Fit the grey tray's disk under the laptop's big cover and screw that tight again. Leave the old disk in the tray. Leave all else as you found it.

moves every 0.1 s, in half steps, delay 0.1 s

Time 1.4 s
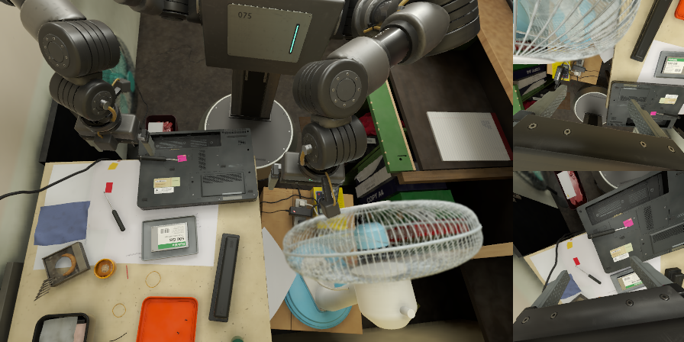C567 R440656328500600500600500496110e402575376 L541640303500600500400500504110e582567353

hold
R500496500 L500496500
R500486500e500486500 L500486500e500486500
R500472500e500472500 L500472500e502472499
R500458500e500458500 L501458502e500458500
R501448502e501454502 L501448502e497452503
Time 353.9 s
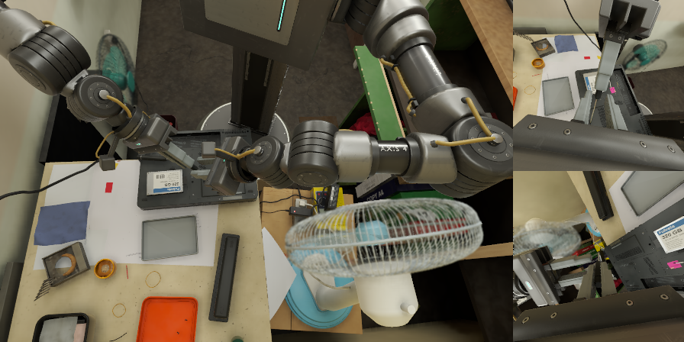C567 R480642315567571478432570522010e384579367 L484644314432570522531500595024e592585299

L489508505
L493506503
R500500500500498500500 L495504502
hold
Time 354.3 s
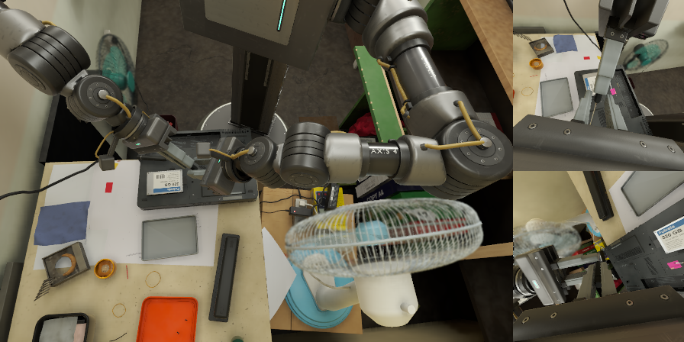C567 R480642315567571477432570522010e384579367 L482645315432570522531500595024e591586298

hold
L500500500
hold
hold
L500500500500502500476
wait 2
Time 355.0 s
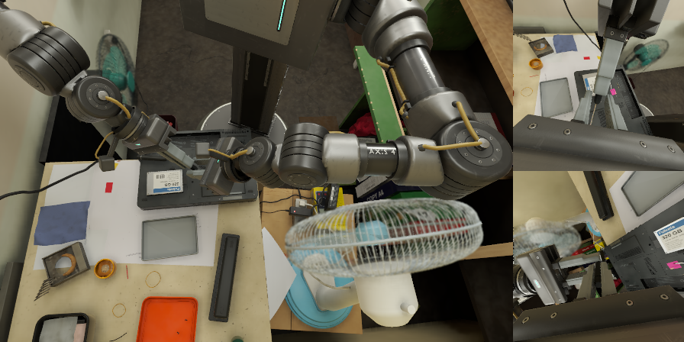C567 R480642315567571478432570521010e384579367 L481646315432570522531500595020e590586298

hold
hold
R500498500
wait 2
R502500499500500500514
hold
R500500500
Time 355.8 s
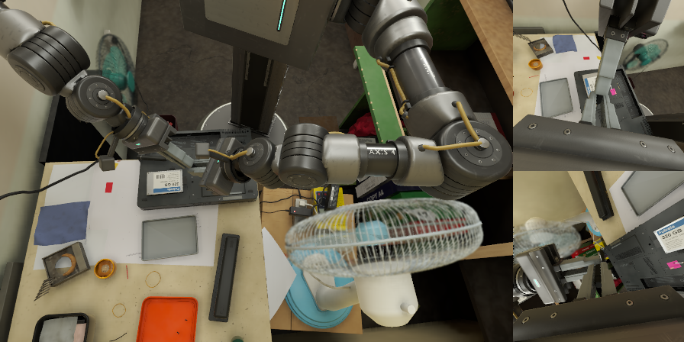C567 R480642315567571478432570521010e384579367 L481646315432570522531500595010e590587298

L498500501500500500500
hold
hold
hold
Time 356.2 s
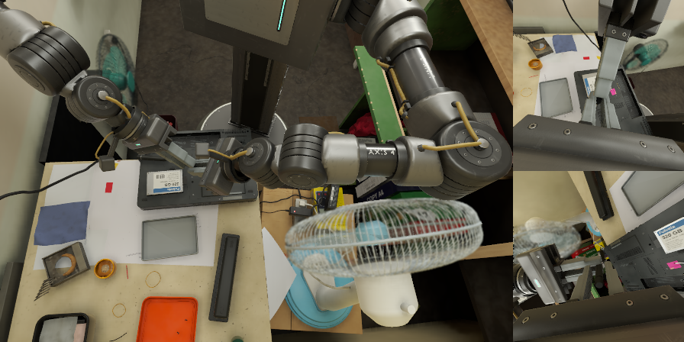C567 R480642315567571478432570521024e384579367 L481646315432570522531500595010e590587298

hold
R495492504
R489486509 L501500502496504502500
R493486519 L501500502471530509500
R502494528 L501500502443558519500
R510500533 L500498500427576524500e498480501
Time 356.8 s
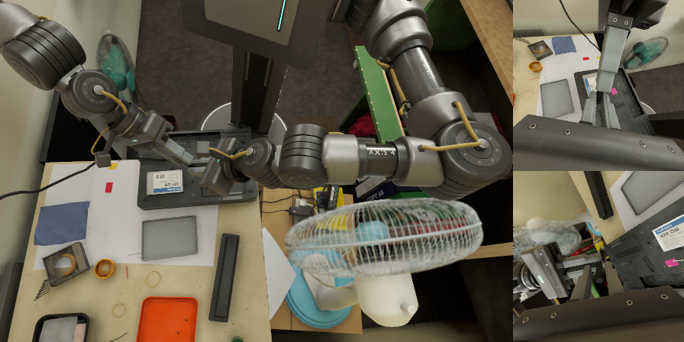C567 R479640317567571478432570521024e382578370 L481646315432570522543513589010e590586298

R516504535 L502500499424580526500
R518508531 L500498500424580526500
R520512524 L500500500424578526500
R520516511 L500500500431570522500e496480502
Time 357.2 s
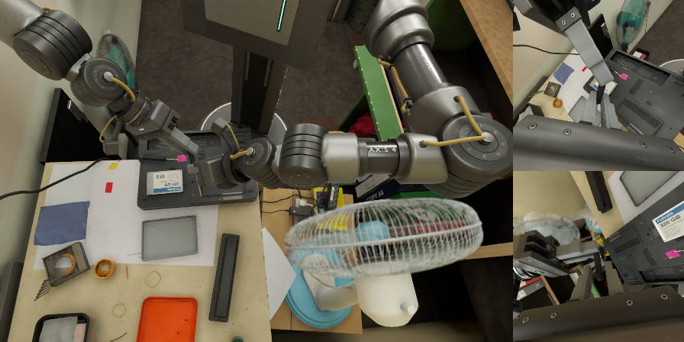C567 R482641324567571478432570521024e382579370 L481646315432570522573559535010e590582299

R521520502 L500500500441560520500
R518518496 L500500500458544514500
R514514496 L501500502474528510500
R510510498 L500500500486514504500
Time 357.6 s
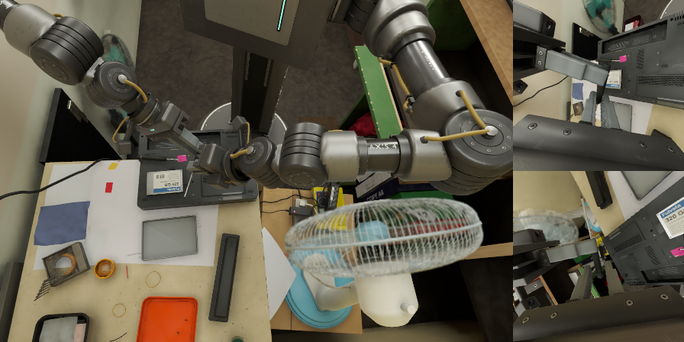C567 R485644324567571478432570521024e384581366 L481646315432570522568571484010e589580299

R506506499
hold
hold
R500500500500500500476
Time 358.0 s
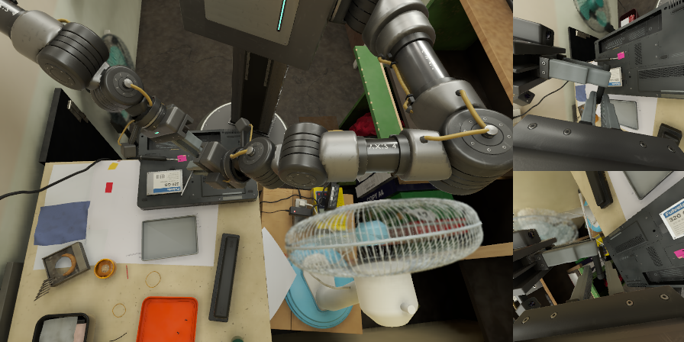C567 R486646324567571478432570521024e385582366 L481646315432570522567571478010e589580299

hold
hold
hold
hold
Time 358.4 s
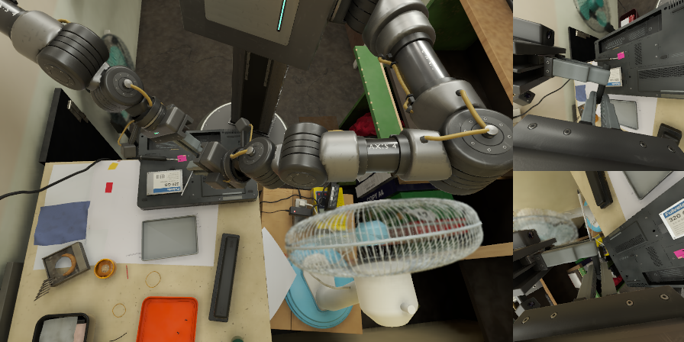C567 R486646324567571478432570521010e385582366 L481646315432570522567571478010e589580299

hold
L501500502500500500514
hold
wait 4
R492508501500502500500 L523476492
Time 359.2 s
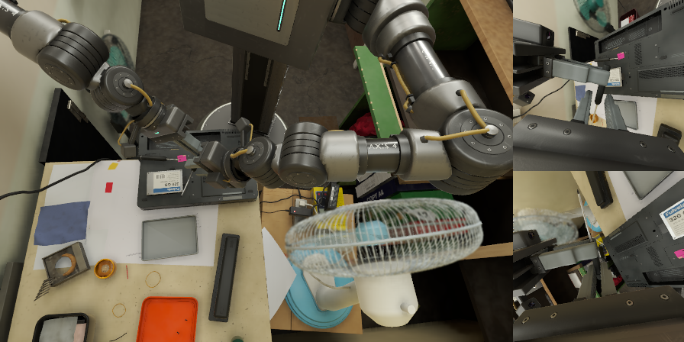C567 R486646324567571478432570521010e385582366 L481646315432570522567571478024e589580299

R480518500504506500500e491504509 L547454488504496498507
R465526491519520503500 L558458492512484488500
R455530479536534506500 L553484505521472478513
R446536467545546508500 L544504511527460468500
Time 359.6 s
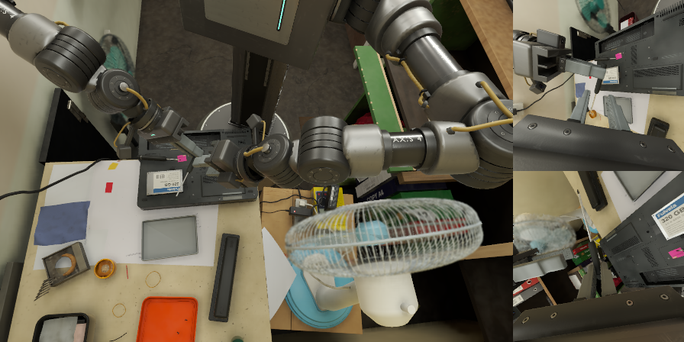C567 R482649323564573478434568533010e384582367 L490639314434573521572569487037e597574301

R439538462546552510500 L540512515530452464508e493464508
R440538464544554511500 L540516519529448463500
R440536465543556512500 L542516520527446463508
R442536465541558512500 L542516520526444464500
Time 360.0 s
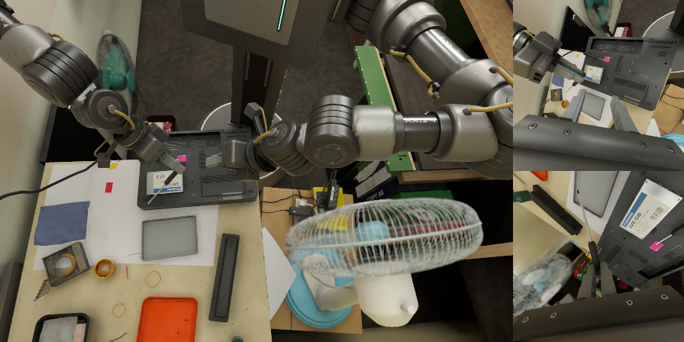C567 R471656316554582482447550568010e386582365 L497641316445582517583552520046e596569302

R442536465539558513500e523494479 L541516519524444465508
R440536465534560513500e524496480 L541514519519442465500
R440534465533560514500e527500477 L541514519517442466507
R440536465531562515500e532508473 L542514520514440467500
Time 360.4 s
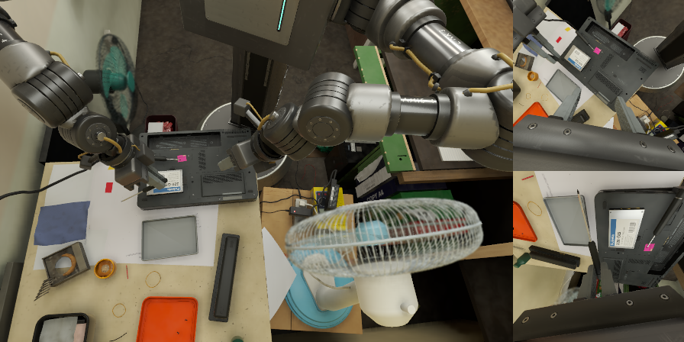C567 R460663309540590487478524594010e390581361 L506645320460591513576526559062e593564303

R442534465527562516500e533508472 L541514519513440470508
R442538465525564517500e534510474 L543516518510438469500
R440534464523564518500 L543514518508436470508e462472508
R440532464520566520500 L541512519505436472500e458470508
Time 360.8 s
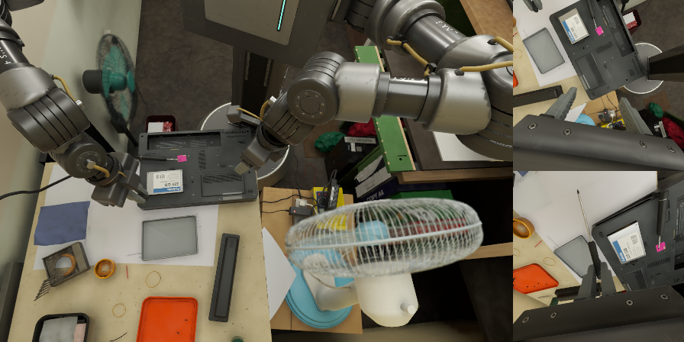C567 R448671302526596491520503598010e396583356 L514648324476597508548505588077e587559304

R442532465517566519500 L540512519501438473505
R443538466515564519500 L539512518498442477500
R446536467511560519500 L533508514498452481500
R455540474507550516500 L524506509498466486500
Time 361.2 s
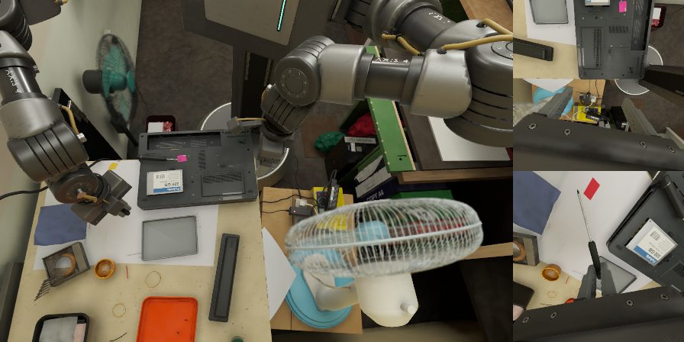C567 R434678294509600497565496576010e408588348 L523650328494600501502499600090e578553306

R465546481504538514500 L514504507500478489500
R479554488504524509500 L506502504
R490556492 L501500502499496498503
R498552496499504503500
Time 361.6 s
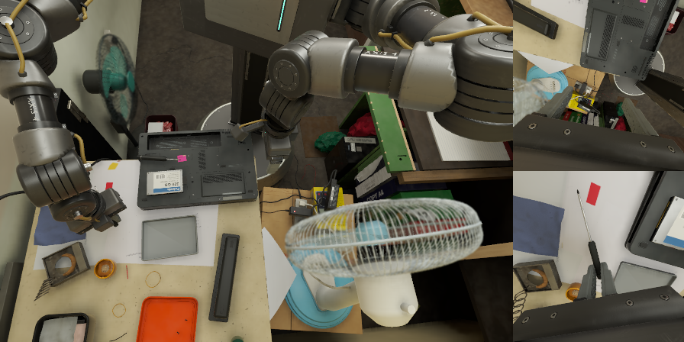C567 R428687290501600500581500558010e413594346 L526651329500600501489499599090e575552306

R500546500
R500532500
R500520500
R500508500
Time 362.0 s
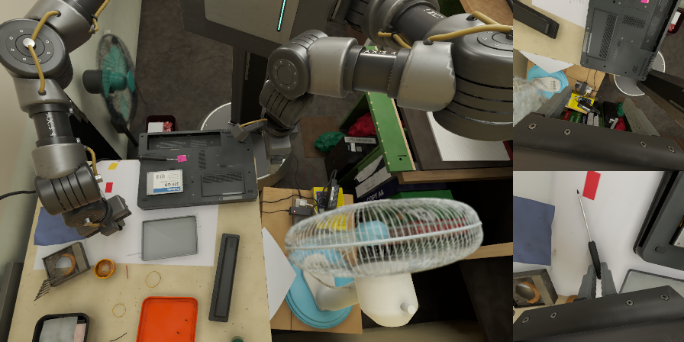C567 R428696290499600499583501556010e416601345 L526651329500600500488500599093e575552306

hold
hold
hold
R498502501
R500506500
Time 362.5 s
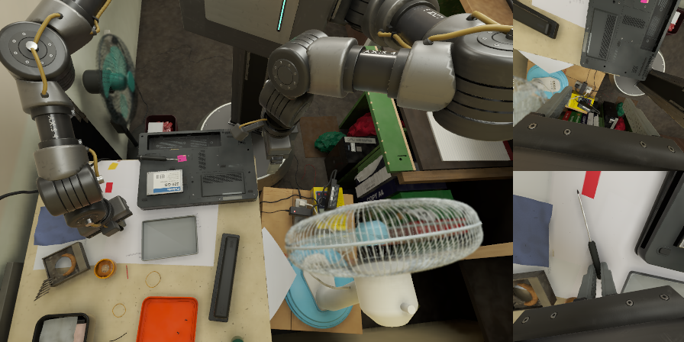C567 R428697290499600499582501557010e416602345 L526651329500600500488500599093e575552306

R500510500
R500512500
R500510500
R500508500
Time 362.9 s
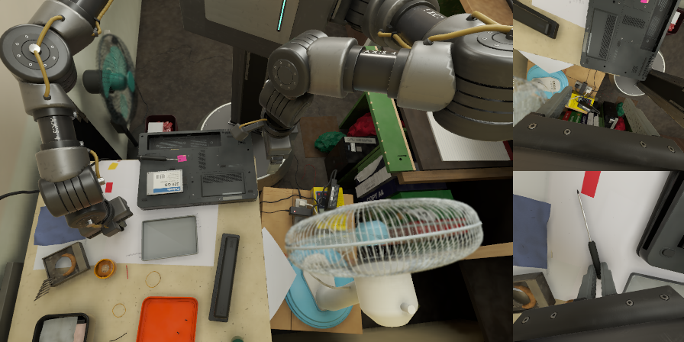C567 R428699290499600499582501557010e417603345 L526651329500600500488500599093e575552306

R500500500
hold
hold
hold
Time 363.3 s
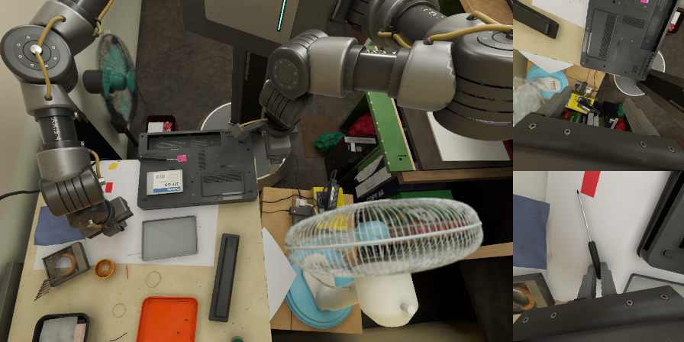C567 R428699290499600499582501557010e417603345 L526651329500600500488500599093e575552306

hold
hold
R500500500500500500515
hold
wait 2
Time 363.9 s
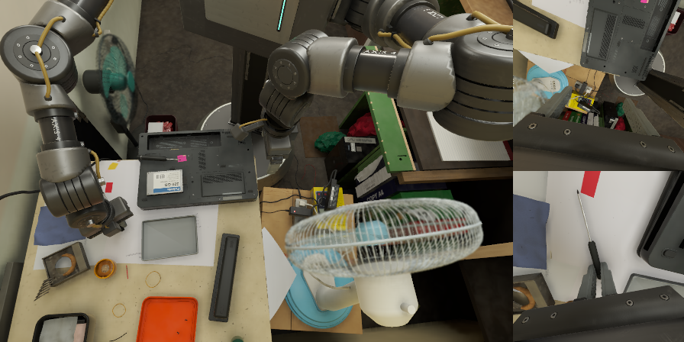C567 R428699290499600499582501557020e417603345 L526651329500600500488500599093e575552306

hold
hold
R500472500 L491504500501500502497
R501444502 L481508497499500503494
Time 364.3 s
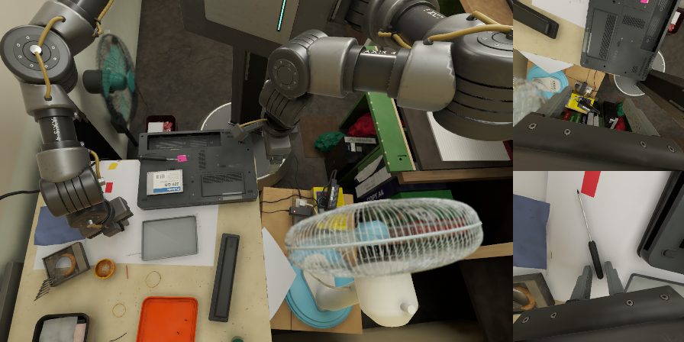C567 R428698290499600499582501557025e416602345 L525651329499600500488500599093e575552306

R499428503500498500500 L477512497500500504500
R500432504502494499500 L475512498500500504497
R500440509502484499500 L477512497500500504500
R502450514500470500500 L476510495498500505500
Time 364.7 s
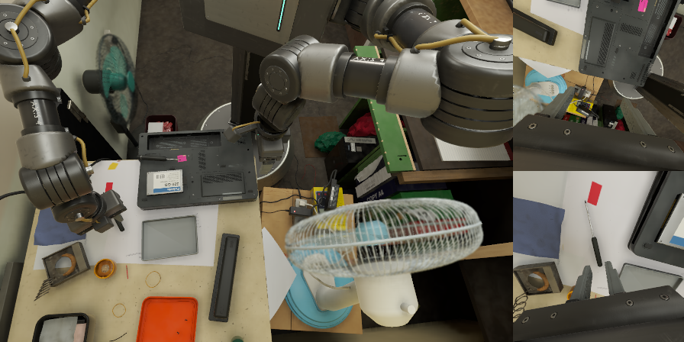C567 R428685290500600499581501559025e413595346 L521653328497600500488500599084e572555305

R503462521500454500500 L477510497
R503468525500442500500 L475510498500500504495
R502474530502436499500e480460514 L477510497500500504500
R503478531503432501500 L478512495500500504500
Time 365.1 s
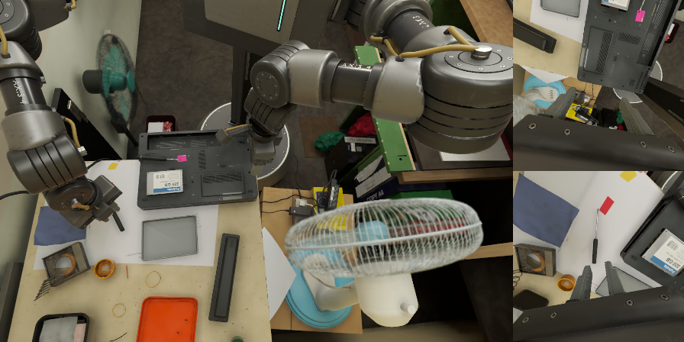C567 R428677296500600499552501585025e407585349 L516656328493600500488500599079e569558304

R504478533503430501500 L477512497500500504500
R504480533500428500500 L475512498498500505495
R501478532500430500500 L475510498498500505500
R501480532500430500500 L477510497500500504500
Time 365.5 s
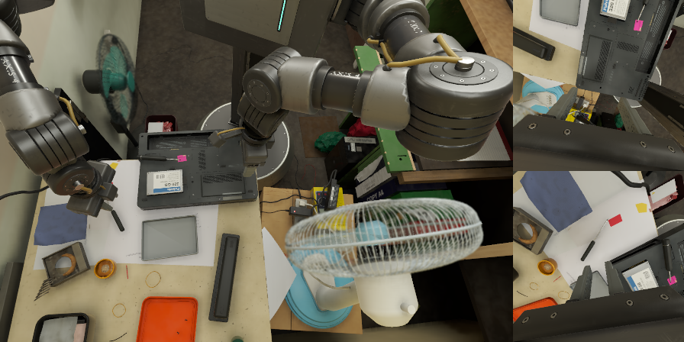C567 R429673302499600499505501600025e403578352 L511658327490600499488500599074e566560303

R503478531502430499500 L477510497500500504500
R503480531502428499500e490464516 L476510495500500504495
R503478531502428499500 L477512497500500504500
R501478532500430500500 L477512497500500504500
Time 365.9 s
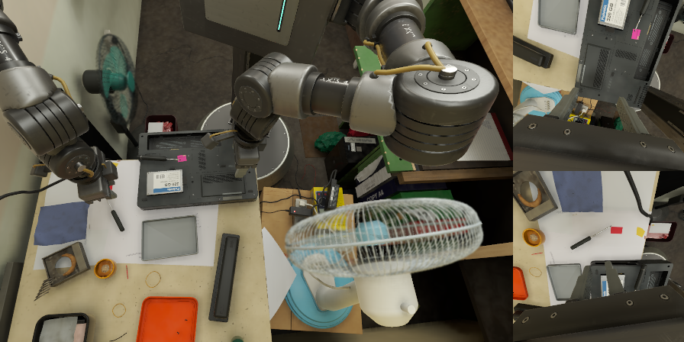C567 R429669308500600500456500590025e400572356 L506660326488599499488499599069e563563303

R503478531500428500500 L477510497498500505500
R503480531500428500500 L476510495498500505495
R503480531500428500500 L477510497
R503478531500428500500e495464518 L477512497500500504500e483506501
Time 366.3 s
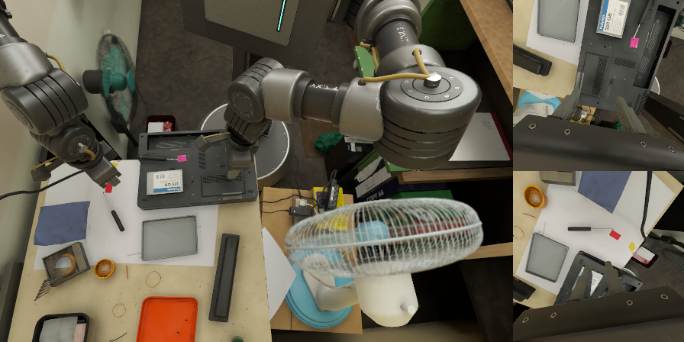C567 R430665315500600499418500557025e398566359 L501663325485599498488500599064e560566302

R503478531503430501500 L475510498500500504500e485506500
R503478531503430501500e492474517 L476510495500500504495
R504480533500430500500 L477510497500500504500
R503480531500430500500 L477510497498500505500
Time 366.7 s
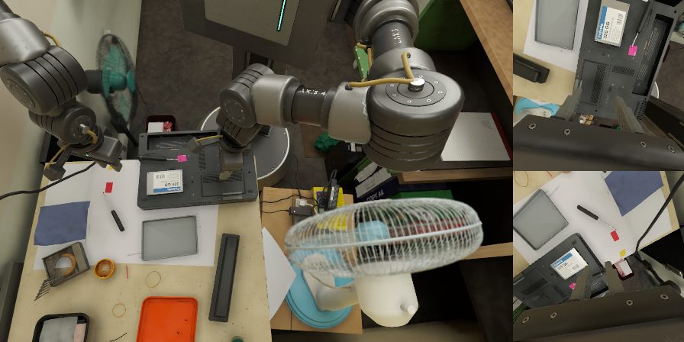C567 R431661321500600500401500511025e396560363 L497665325482598498488500599059e558568302

R503478531502430499500 L475510498498500505500
R503478531502428499500 L477512497500500504495
R503480531500428500500 L479512496500500504500
R502480530500434500500 L479510496500500504500
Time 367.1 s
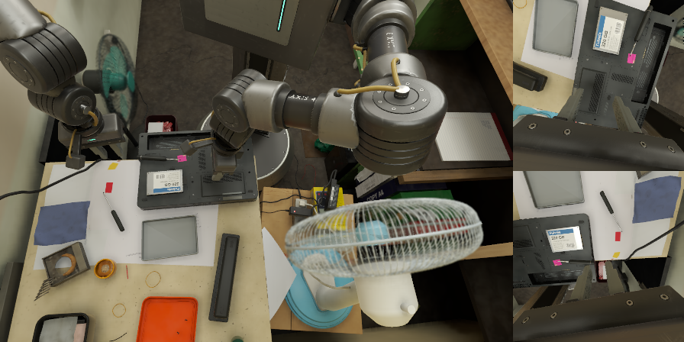C567 R431657327500600500405500468025e395556366 L492667324479598498488500599054e556570302

R500488520500458500500 L484506498
R500494509502482499500
hold
hold
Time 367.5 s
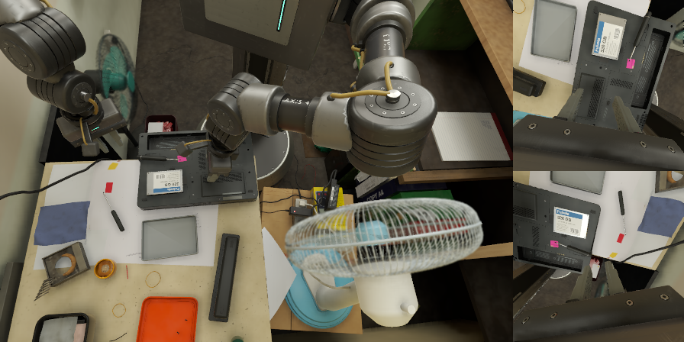C567 R431655330500600500417500445025e394553368 L490668324478597498488500599054e554572302

R502500499
hold
R501498502500496500500 L500500500500500500497
R501492513500472500500 L491504500499500503500
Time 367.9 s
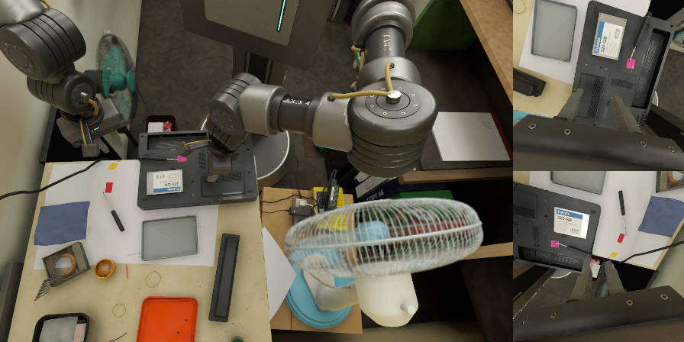C567 R431655330500600500417500444025e394553368 L490668324478597498488500599054e554572302

R502484523500446500500 L483508497
R503480531500432500500 L477510497500500504500
R501478532500430500500 L475510498500500504496
R503478531500428500500 L475512498500500504500
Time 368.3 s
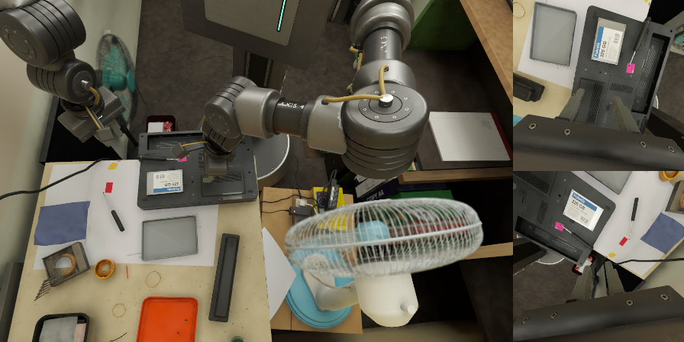C567 R432651336500600500447500415025e393550372 L486670323475597497488500599047e552575302

R503478531500428500500 L477510497500500504500
R503480531500428500500 L476510495498500505500
R503480531500430500500 L477510497498500505495
R504480533502430499500e496478521 L477512497
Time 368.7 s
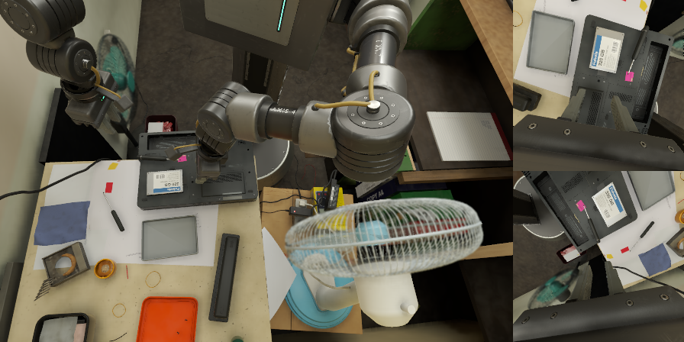C567 R432647342500600499495499400025e391546377 L481672322472596497488500599042e550578302

R504478533502430499500e497476523 L479510496500500504500
R503478531500428500500e497478523 L480508496
R503480531500428500500e495482524 L481508497500500504497
R503480531500428500500 L482508499
